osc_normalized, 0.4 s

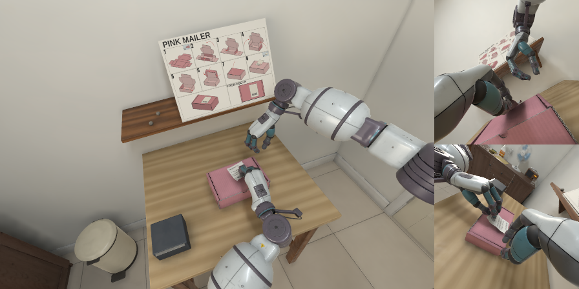R 913 -181 931, 0 -2 -100, 1 100 -2, 14, tips 21 41 153, 30 75 154, 6 75 154. L 827 -75 899, 80 2 -60, -60 -1 -80, 0, tips 22 -50 152, 30 -66 154, 6 -65 154. Base. Camera 410 122 1551, 68 -16 -71, -33 -94 -11

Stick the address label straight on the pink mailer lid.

[0.000, 0.000, 0.000, 0.000, 0.000, 0.000, 0.76, 0.000, 0.000, 0.000, 0.000, 0.000, 0.000, 0.000, 0.000, 0.000, 0.001, 0.012, -0.001, 0.000, 0.000, -0.028, 1.00, 0.000, 0.000, 0.000, 0.000, 0.000, 0.000, 0.000, 0.000, 0.000, 0.000, 0.000, 0.000]
